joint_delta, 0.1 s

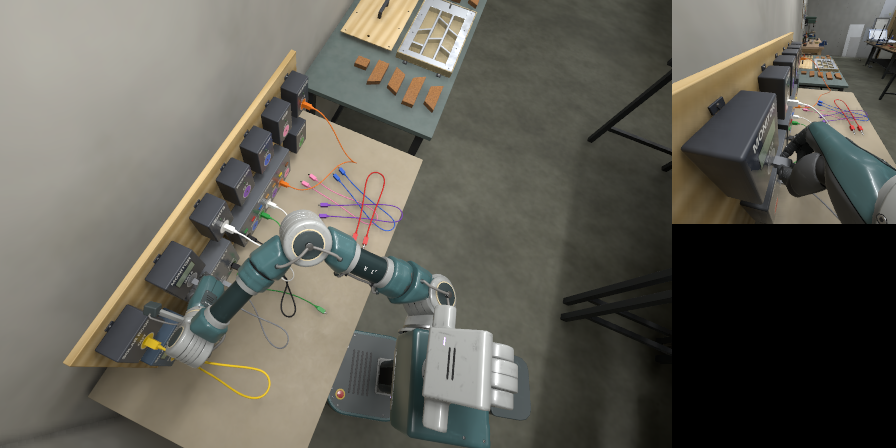R joints 117 9 -128 80 -93 100 2, 633 -120 308, 55 -22 -81, -36 -93 1, 0, tips 13 43 121, 15 65 125, 7 45 63, -10 43 56, -22 42 51. Torso joints 776. Base. Camera 318 34 1211, -2 -40 -91, -98 -16 9

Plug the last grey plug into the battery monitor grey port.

R489489499468491489483501t508532479i510453474m500500500r500499500l501499501 B500500500
